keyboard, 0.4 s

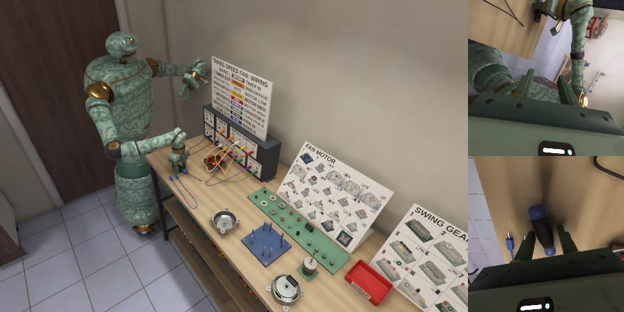R -256 915 1082, -1 100 0, 58 0 82, 45. L -266 628 1375, -41 62 -67, -32 -79 -53, 47. Base. Camera 932, 2 60 80, 100 -4 0

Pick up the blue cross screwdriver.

R> r3 w1 x45
